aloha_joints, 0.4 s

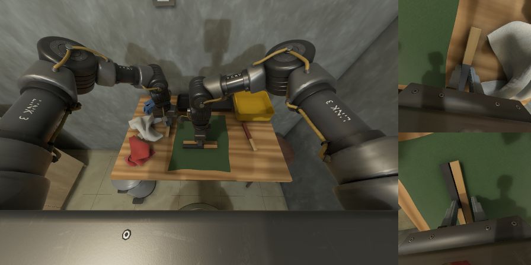R joints 94 -2 -114 92 -66 3 95, 473 -5 35, 0 0 -100, 100 -1 0, 32. L joints 95 13 -126 77 -56 13 -23, 591 168 17, 0 -1 -100, -1 100 -1, 19. Torso joints 717. Base. Head 0 55. Camera 123 0 602, 57 0 -82, 0 -100 0
[1.666, 0.218, -2.205, 1.348, -0.981, 0.220, -0.396, 0.17, 1.633, -0.035, -1.984, 1.604, -1.155, 0.051, 1.649, 0.29, 0.717, 0.000, 0.000, 0.000, 0.001, 0.961]

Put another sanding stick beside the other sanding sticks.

[1.740, 0.238, -2.173, 1.402, -1.034, 0.254, -0.374, 0.00, 1.722, 0.030, -1.956, 1.696, -1.177, 0.106, 1.529, 0.32, 0.717, 0.000, 0.000, 0.000, 0.001, 0.961]
